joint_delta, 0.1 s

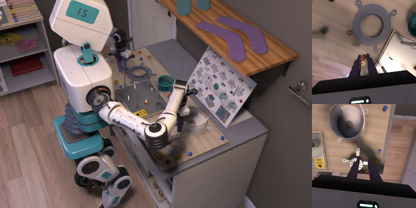R joints 117 72 -112 119 -81 89 -130, 381 -330 945, 0 0 -100, -8 -100 0, 31. L joints 111 69 -116 130 -89 80 -91, 342 284 884, 0 1 -100, 50 -86 -1, 20. Torso joints 333. Base. Camera -227 -1247 2142, 34 64 -69, 89 -46 0

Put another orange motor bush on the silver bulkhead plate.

R500501500499500500499500 L494399524484530481577482 B500500500
